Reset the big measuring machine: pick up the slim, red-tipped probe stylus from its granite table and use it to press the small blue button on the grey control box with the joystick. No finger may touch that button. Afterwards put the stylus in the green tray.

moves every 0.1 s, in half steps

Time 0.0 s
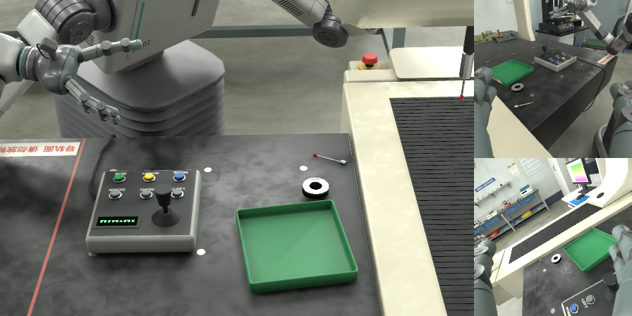C536 R444666539597511481478542412126t500425646i512574647m488574647e342729594 L558680633427516433433506574126t500575645i512426647m488426647e556735725

R499496502 L499498502
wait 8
R501500503
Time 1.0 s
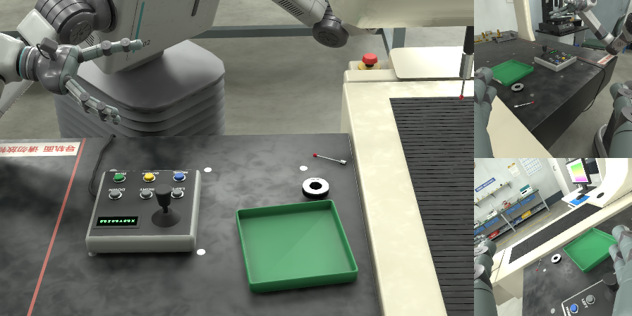C536 R444666539597511481478542412126t500425646i512574647m488574647e342729594 L558680633427516433433506574126t500575645i512426647m488426647e556735725

R518512500502498501500t500506500i500494500m500494500
R540526495502496501500t500512500i500489500m500489500
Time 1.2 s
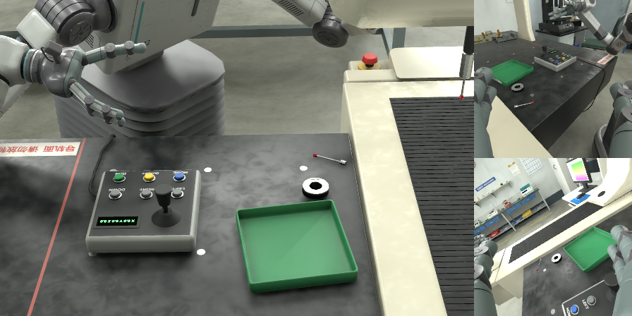C536 R447668538598512482478543412124t500429646i512570647m488570647e342729594 L558680633427516433433506574126t500575645i512426647m488426647e556735725

R564540491504494502500t500511500i500489500m500489500
R581550488506492501500t500509499i500490499m500490499
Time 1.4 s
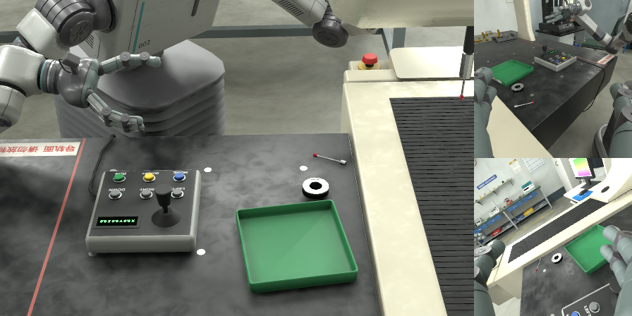C536 R453672537598512484480544412111t500435646i512563647m488563647e342728592 L558680633427516433433506574126t500575645i512426647m488426647e556735725

R593552487506490501500t500507500i500489500m500489500
R600550486507490503500t500506500i500489500m500489500
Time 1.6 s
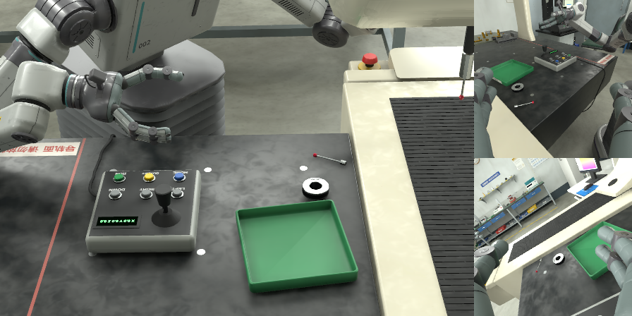C536 R466680535598514489484547413098t500441646i512556647m488556647e344726587 L558680633427516433433506574126t500575645i512426647m488426647e556735725

R605542489506488505500t500506500i500488500m500488500
R608534492506488505500t500506500i500489498m500489498
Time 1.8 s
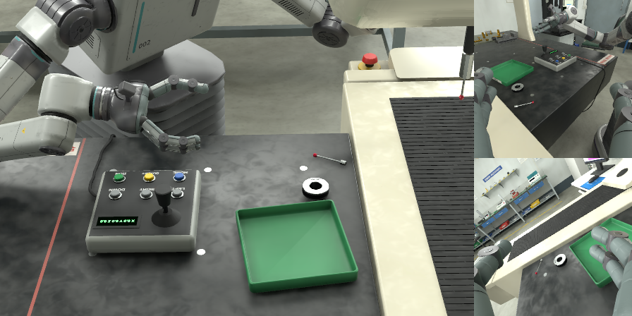C536 R478684534599516494487549414087t500444646i512549647m488549647e346721579 L558680633427516433433506574126t500575645i512426647m488426647e556735725

R596524499505490507500t500507499i500489493m500489493
R579516502505492509500t500508500i500488488m500488488
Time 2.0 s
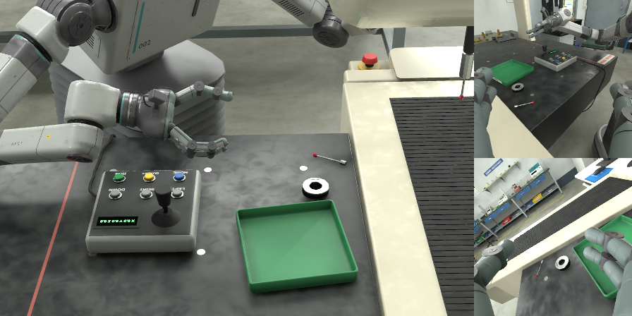C536 R488687534598519498489550414075t500449645i512541643m488541643e350714571 L558680633427516433433506574126t500575645i512426647m488426647e556735725

R570510507504492511500t500509498i500488486m500488486 L498496504
R567508517504492515500t500509494i500489490m500489490e564482446
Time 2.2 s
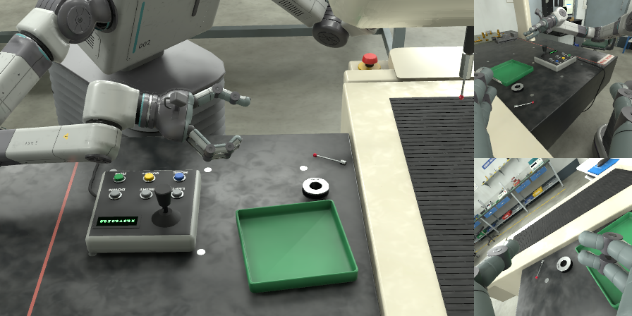C536 R496689535597524502489551415061t500454645i512532633m488532633e354710564 L558680633427516433433506574126t500575645i512426647m488426647e556735725

R569510527503494521500t500509491i500489495m500489495e580496450
R573512533501494525500t500510488i500490499m500490499e590498452
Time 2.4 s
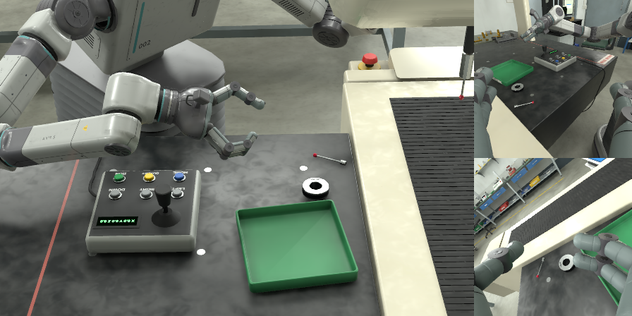C536 R504691538595532504487551415049t500461639i512527631m488527631e362709559 L558680633427516433433506574126t500575645i512426647m488426647e556735725

R581518548501492534500t500511489i500489500m500489500e608492450
R582530564502494543500t500510493i500495500m500495500e625488453
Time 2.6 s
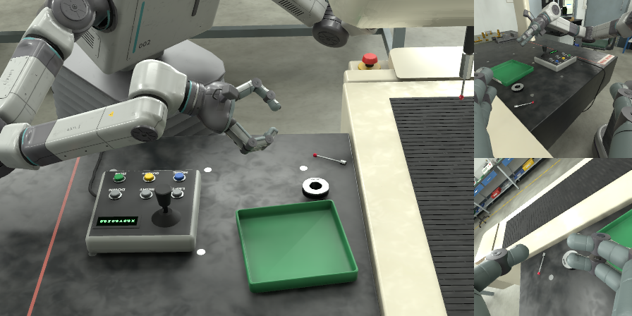C536 R513695543589545508482549415036t500468631i512520631m488520631e373708554 L558680633427516433433506574126t500575645i512426647m488426647e556735725

R580542574498496550500t500507497i500496500m500496500
R570550576496498554500t500506500i500498500m500498500
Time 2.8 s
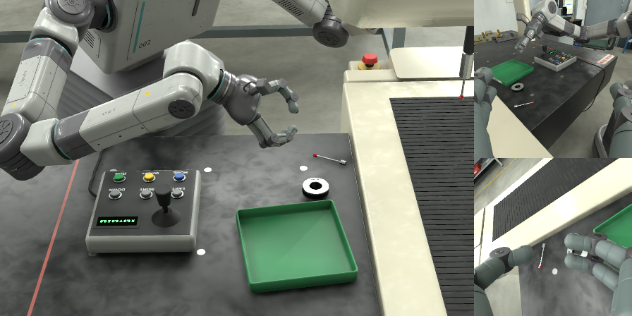C536 R521701551578562508474544414030t500472629i512519631m488519631e387706549 L558680633427516433433506574126t500575645i512426647m488426647e556735725

R564556575495498556500t500505500
R557562572495500556500t500507500
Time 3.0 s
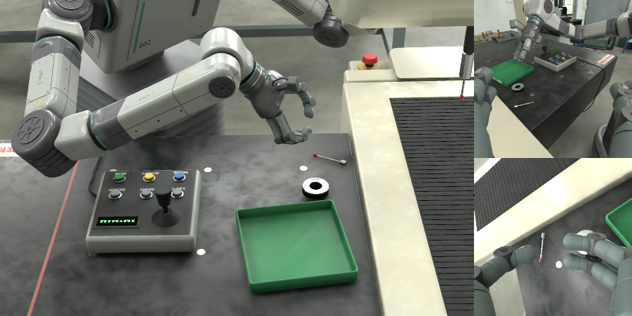C536 R526706557568573508468539414027t500475630i512518631m488518631e402703547 L558680633427516433433506574126t500575645i512426647m488426647e556735725

R552570572496500558500t500506500
R550576571494500559500t500501500
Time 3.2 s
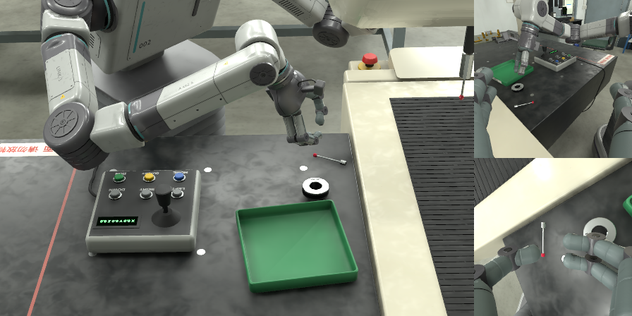C536 R533717567545589506459527413022t500479630i512518631m488518631e417700548 L558680633427516433433506574126t500575645i512426647m488426647e556735725

R540574559494502555500t500502499i500497499m500497499
R531568546494502550500t500502500i500499500m500499500
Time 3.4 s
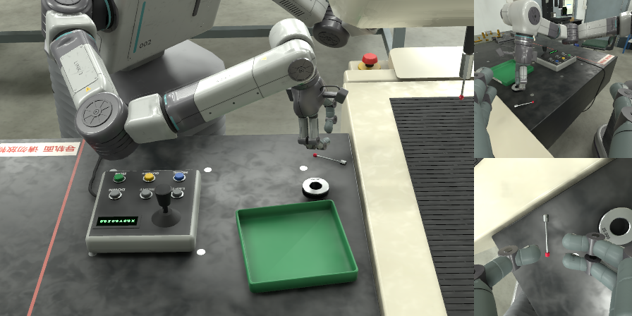C536 R537723572531595504455518413022t500479630i512517631m488517631e431698552 L559680633427516433433506574126t500575645i512426647m488426647e556735725

R522558533495500542500t500502499i500498499m500498499
R514548522494500535500t500502500i500501500m500501500
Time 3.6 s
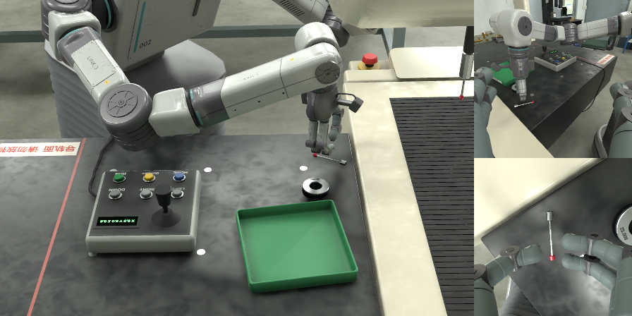C536 R539732576511599502452507412019t500481629i512516630m488516630e441696556 L559680633427516433433506574126t500575645i512426647m488426647e556735725

R506536512495500524500t500501500
R502522505497500516500
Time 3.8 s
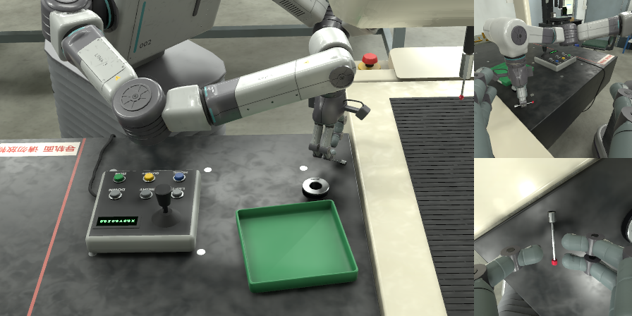C536 R540736577502600500452501412019t500481629i512517630m488517630e447695559 L559680633427516433433506574126t500575645i512426647m488426647e556735725

hold
R497500501
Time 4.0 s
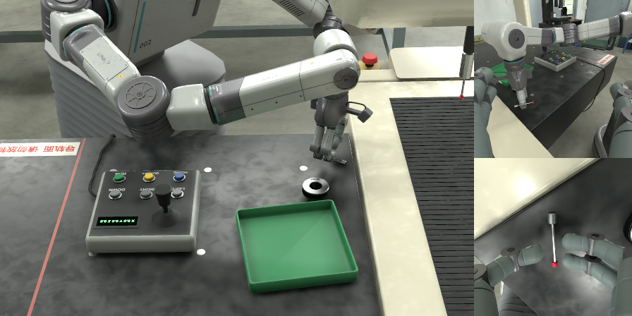C536 R540736577500600500452500412019t500481629i512517630m488517630e449695560 L559680633427516433433506574126t500575645i512426647m488426647e556735725

hold
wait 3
R496494500
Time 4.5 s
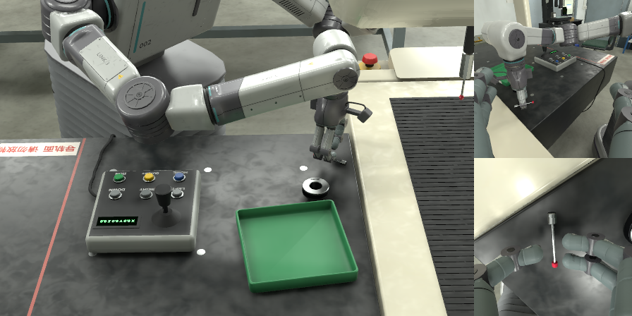C536 R540736577500600500452500412019t500481629i512517630m488517630e449695560 L559680633427516433433506574126t500575645i512426647m488426647e556735725

hold
R496494500
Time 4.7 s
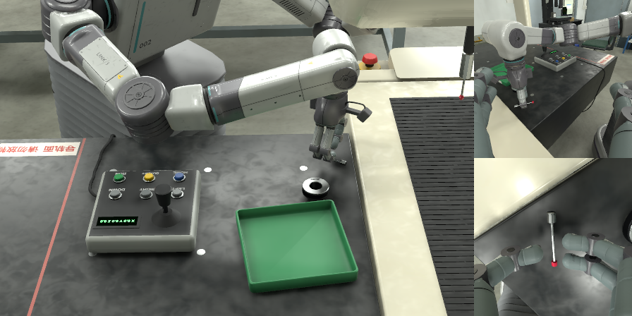C536 R540736577500600500452500412019t500481629i512517630m488517630e448695560 L559680633427516433433506574126t500575645i512426647m488426647e556735725

hold
hold
hold
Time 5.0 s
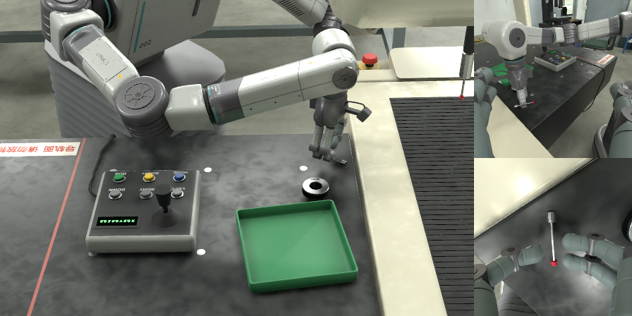C536 R540736577500600500452500412019t500481629i512517630m488517630e448695560 L559680633427516433433506574126t500575645i512426647m488426647e556735725

R498500499502500501500
R498504499
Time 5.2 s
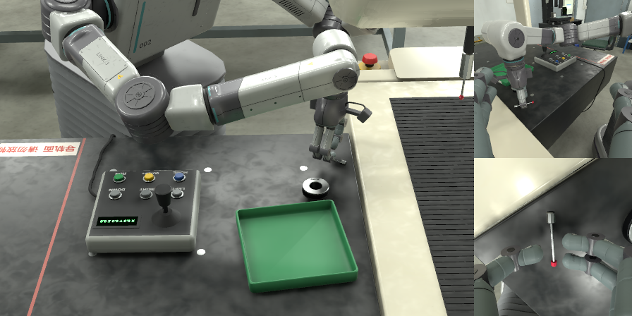C536 R540736577500600500452500412019t500481629i512517630m488517630e448695560 L559680633427516433433506574126t500575645i512426647m488426647e556735725

R498506499
R499508497
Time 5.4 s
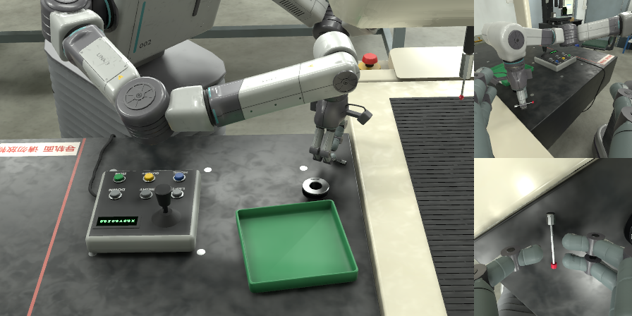C536 R540737577500600500452500412019t500481629i512517630m488517630e448695560 L559680633427516433433506574126t500575645i512426647m488426647e556735725

R499508497
R498508499
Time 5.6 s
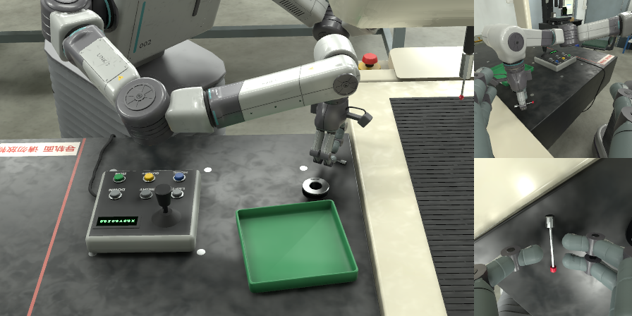C536 R540739576500600500452500412019t500481629i512517630m488517630e448695560 L559680633427516433433506574126t500575645i512426647m488426647e556735725

R498508499
R498508499
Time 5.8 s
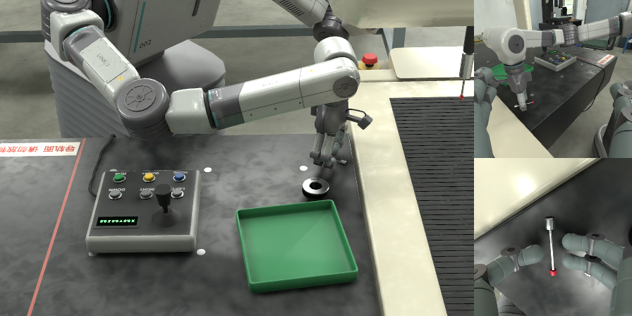C536 R540740576500600500452500412019t500481629i512517630m488517630e448696561 L559680633427516433433506574126t500575645i512426647m488426647e556735725

R498508499
R497508501
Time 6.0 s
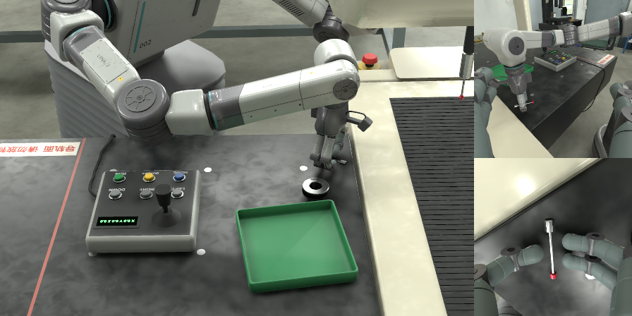C536 R540741576500600500452500412019t500481629i512517630m488517630e448696561 L559680633427516433433506574126t500575645i512426647m488426647e556735725

R497508501
R497508501
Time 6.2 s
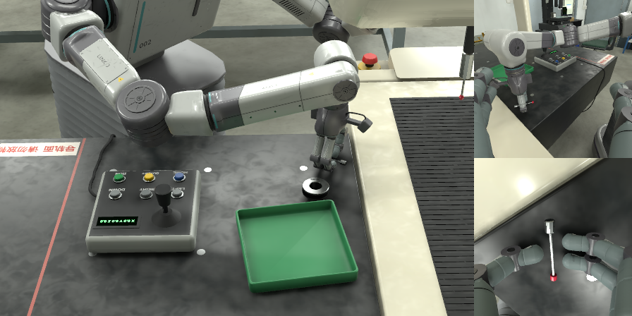C536 R540742576500600500452500412019t500482629i512517630m488517630e448697561 L558680633427516433433506574126t500575645i512426647m488426647e556735725

R497496501
hold
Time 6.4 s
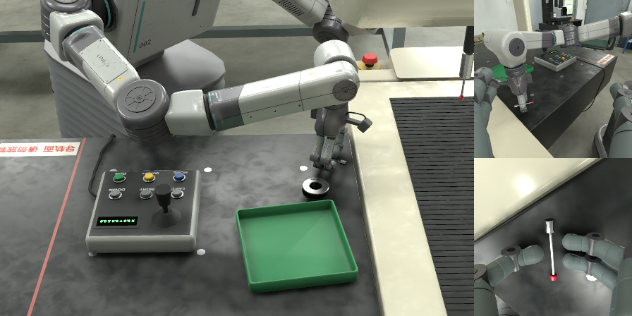C536 R540742576500600500452500412019t500482629i512517630m488517630e448697561 L559680633427516433433506574126t500575645i512426647m488426647e556735725

hold
hold
hold
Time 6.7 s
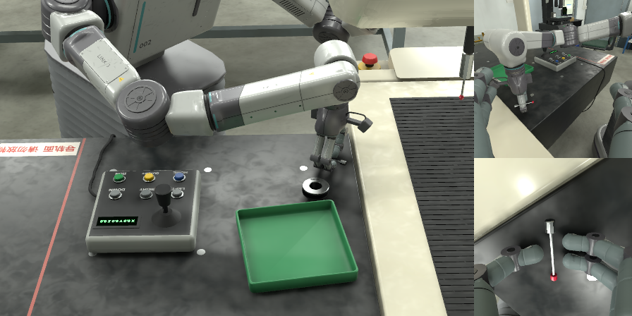C536 R540742577500600500452500412019t500482629i512517630m488517630e448697561 L559680633427516433433506574126t500575645i512426647m488426647e556735725

hold
Rt500504500i500496500m500496500
R496496498t500505500i500495500m500495500
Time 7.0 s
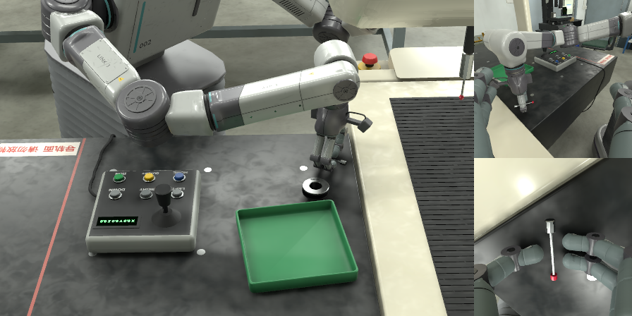C536 R540742577500600500452500412018t500482629i512517630m488517630e448697561 L559680633427516433433506574126t500575645i512426647m488426647e556735725

Ri500495500m500495500
R497494501t500504500i500495500m500495500
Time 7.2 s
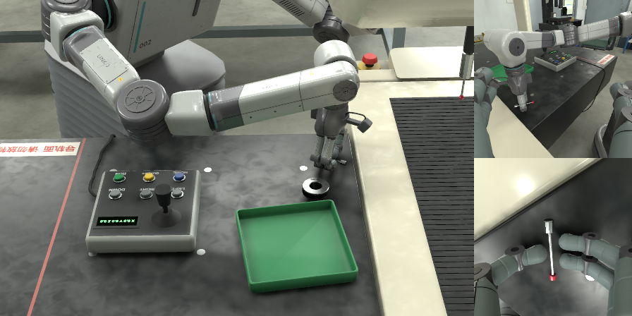C536 R540742576500600500452500412011t500486629i512513630m488513630e448697561 L559680633427516433433506574126t500575645i512426647m488426647e556735725

Ri500495500m500495500
Rt500503500i500495500m500495500
